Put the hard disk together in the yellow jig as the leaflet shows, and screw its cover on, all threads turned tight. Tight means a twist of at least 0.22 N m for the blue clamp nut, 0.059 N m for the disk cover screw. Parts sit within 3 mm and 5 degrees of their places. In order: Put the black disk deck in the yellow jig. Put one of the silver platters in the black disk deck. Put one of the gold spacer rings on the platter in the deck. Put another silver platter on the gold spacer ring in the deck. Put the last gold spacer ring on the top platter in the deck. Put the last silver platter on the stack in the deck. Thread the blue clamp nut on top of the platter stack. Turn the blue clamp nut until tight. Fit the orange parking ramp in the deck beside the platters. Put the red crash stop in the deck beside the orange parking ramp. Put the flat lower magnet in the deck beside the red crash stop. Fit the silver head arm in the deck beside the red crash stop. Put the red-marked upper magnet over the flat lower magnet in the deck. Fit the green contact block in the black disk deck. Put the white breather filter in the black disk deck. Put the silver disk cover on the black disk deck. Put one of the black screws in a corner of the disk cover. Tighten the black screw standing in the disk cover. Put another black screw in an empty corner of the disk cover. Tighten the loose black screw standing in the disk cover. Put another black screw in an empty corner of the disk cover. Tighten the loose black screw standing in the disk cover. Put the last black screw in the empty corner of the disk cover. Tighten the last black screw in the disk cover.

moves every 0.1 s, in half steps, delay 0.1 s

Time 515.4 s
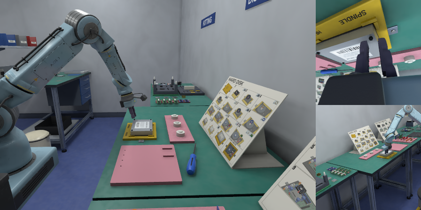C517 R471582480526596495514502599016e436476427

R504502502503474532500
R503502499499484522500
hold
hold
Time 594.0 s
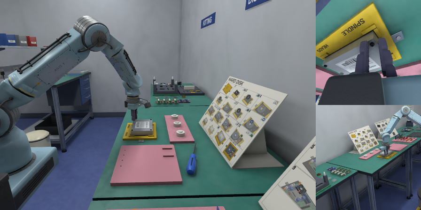C517 R471586480500600499534501594016e444482423

R500504500
R500504500500500500500
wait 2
R499502502500510500497
R501498503500520500493
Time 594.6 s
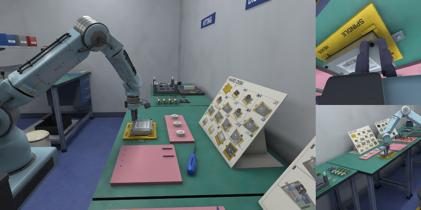C517 R471586480500600499535501594016e444482423

R501498503500516500500
R501500503500506500492
R501500503
hold
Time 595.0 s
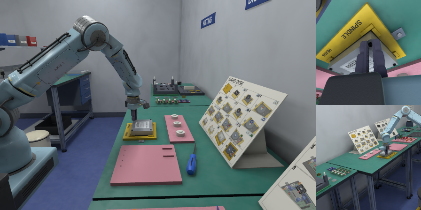C517 R471586480500600499544500590007e443482424

hold
hold
hold
R500500500500504500500
R499500502500528500500
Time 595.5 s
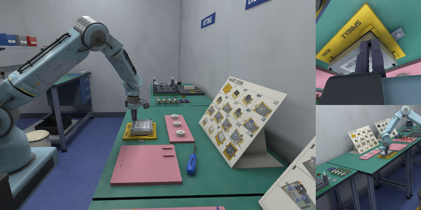C517 R471586481500600499544500590005e443482424

R499502502500558500500
R499502502498586499500e485494519
R499502502498606499500
R499502502500614500500
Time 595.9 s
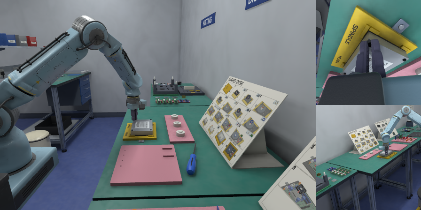C517 R471586481500600499575500566005e441481427

R499502502500612500500
R499502502499612502500
R499502502497614501500
R501502503497614501500
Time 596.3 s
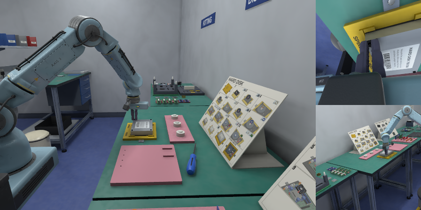C517 R471586481500600500599500486005e435479433

R501502503498616499500
R501502503500614500500
R502502501500614500500
R502502501499614502500
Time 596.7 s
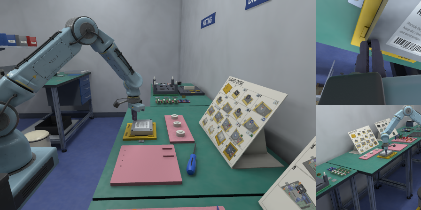C517 R471586482500600500553500415005e429478440

R502502501497616501500
R500502500497614501500e474506530
R500504500500612500500
R501504498500614500500
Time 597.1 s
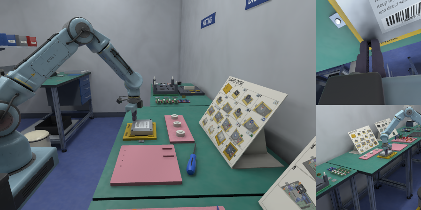C517 R472585482500600499471500404005e422479447

R501504498499614502500
R501504498499614502500
R499504497498614499500
R499504497498614499500
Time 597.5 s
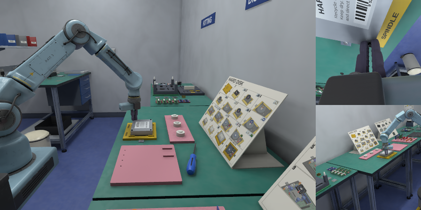C517 R472585482500600500409500460005e416482454

R499504497500614500500
R498504499500614500500e472522533
R498504499498612499500
R498504499498600499500
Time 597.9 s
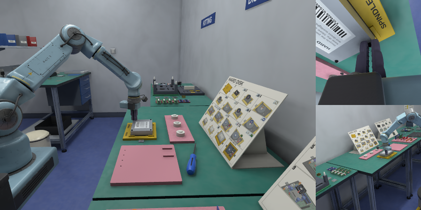C517 R472585481501600500410501544005e409486461

R498504499500584500500
R498504499500558500500
R500504500499536502500
R500504500499518502500
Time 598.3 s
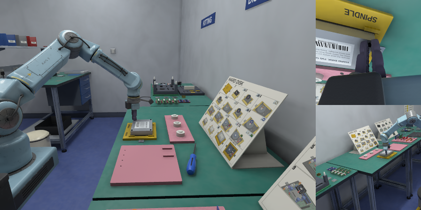C517 R471585481501600500452501588005e403491467

hold
hold
R503500499500498500510
R504498495501494498500
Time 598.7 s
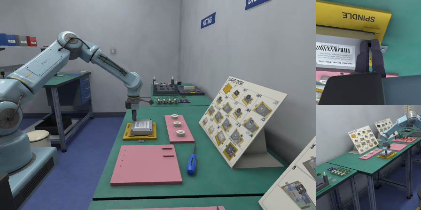C517 R471585481501600500460501592005e403491468

R504498495501470498500
R504498495500442500500
R506498501500414500500
R506498505500394500500
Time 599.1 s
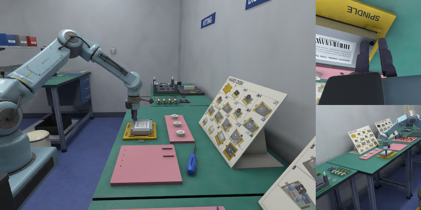C517 R472585480502600500441501581016e405489466

R503498508500386500500
R503498508500386500500e535476461
R501500507500386500500
R499500506500386500500
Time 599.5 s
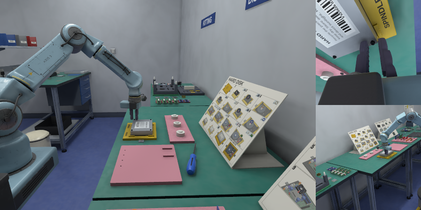C517 R473585482502600500401502511016e412484458

R497500507500386500500
R497498507500386500500
R496500505500386500500
R494500504500386500500
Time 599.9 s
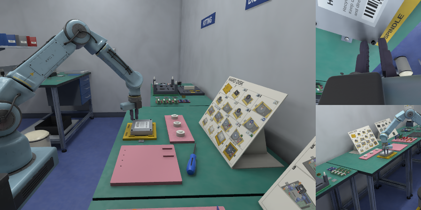C517 R473585483501600500427501432016e418481451

R492498503500386500500
R493500501500384500500
R494500499500386500500e531494466
R493500497499388497500
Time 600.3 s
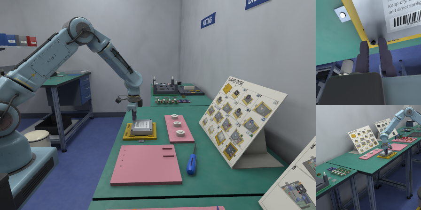C517 R471585483501600500505500400016e424479444

R493500497499386497500
R493500497500386500500
R496500494500386500500
R497500492500386500500
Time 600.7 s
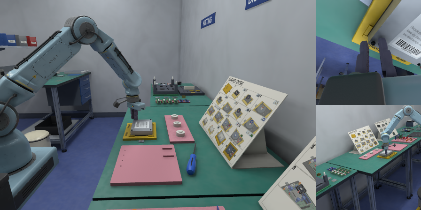C517 R470585483501600500579499439016e430478438

R499500493498386499500
R501502492498386499500
R501502492500386500500e532510464
R503500493500386500500e534512463
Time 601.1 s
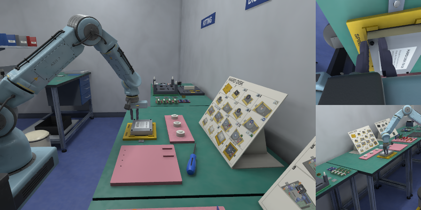C517 R470585481501600499598499520016e436479431

R505500494500386500500
R506502496500386500500
R507502494498390499500
R508500497500392500500
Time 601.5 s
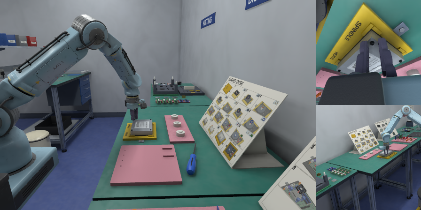C517 R470586480501600499548500588016e443481424

R507500499500400500500
R507502499500416500500
R504502502500440500500
R501502503500462500500
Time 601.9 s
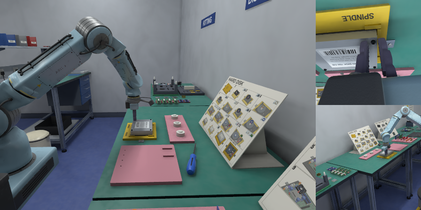C517 R472586479502600500484501599016e447484419

R501502503500482500500
R499502502500494500500
R500500500
hold
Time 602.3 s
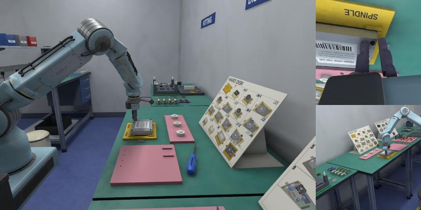C517 R472586480502600500459501591016e449485419

R500500500500500500495
R497500503
R494500504499500502487
hold
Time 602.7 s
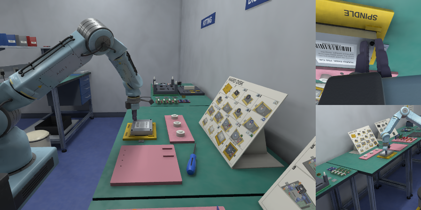C517 R472586480501600500459501591009e448485419

R499500502
hold
R499500502500504500500
R497500501500526500500
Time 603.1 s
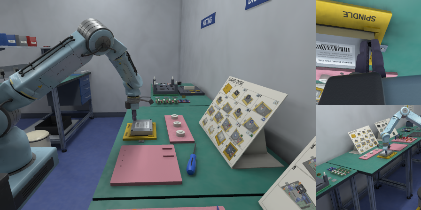C517 R471586480501600499460501591005e448485419

R497502501500554500500
R497502501499580502500e487492514
R497502501499598502500
R497502501500610500500
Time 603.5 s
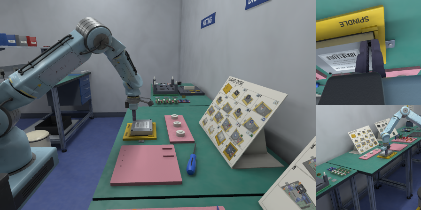C517 R471586480500600499495501600005e446484421

R497502503498614499500
R497502503498614499500e478490525
R497502503498616499500
R497502503500614500500
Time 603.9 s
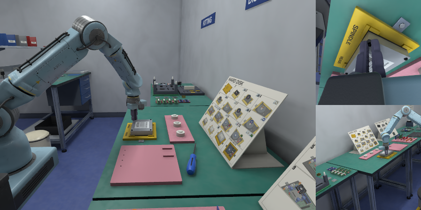C517 R471586481500600499579501562005e441481426

R498502504500614500500
R499502502498614499500
R499502502497614501500
R499502502499614502500
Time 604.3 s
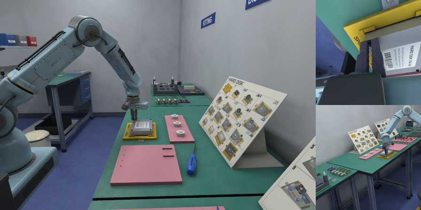C517 R471586481500600499598500481005e435479432

R499502502500614500500
R499502502497614501500
R500502500497614501500
R500502500497616501500
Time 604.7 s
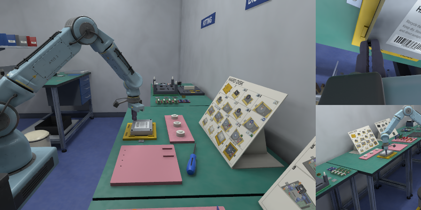C517 R471586482500600500549500413005e429478439

R500502500499614502500
R500502500499614502500e476506529
R501502498497614501500
R499502497497616501500
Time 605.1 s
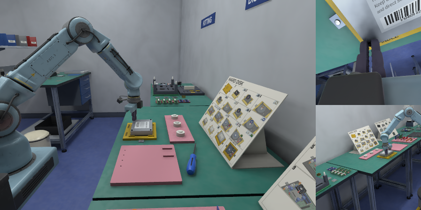C517 R471585482500600500465500406005e423479446

R499502497500614500500
R499502497500616500500
R497502497497616501500
R497502497497614501500
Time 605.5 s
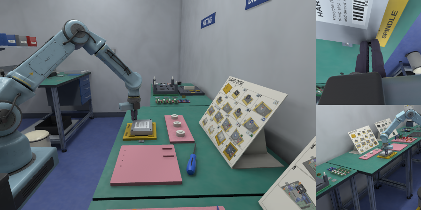C517 R472585482501600500406501466005e416481453

R496502498499614502500e472520533
R496502498500614500500
R496502498498614499500
R496502498498602499500
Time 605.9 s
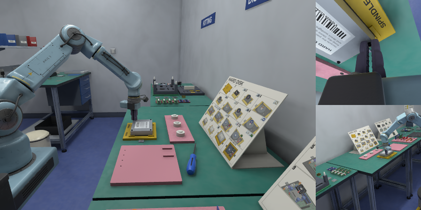C517 R472585481501600500413501549005e409485461

R496502500500586500500
R496502500500564500500
R496502500499542502500
R497502501499522502500
